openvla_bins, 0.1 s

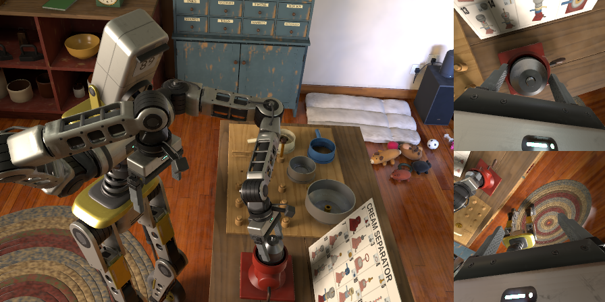R -147 83 969, -4 75 66, -57 52 -63, 110. L 136 282 1343, 29 83 48, -50 55 -67, 84. Base. Camera 2036, 4 -75 -66

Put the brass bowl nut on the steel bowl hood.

128 128 128 128 128 128 255 128 120 121 128 128 128 194 128 128 128
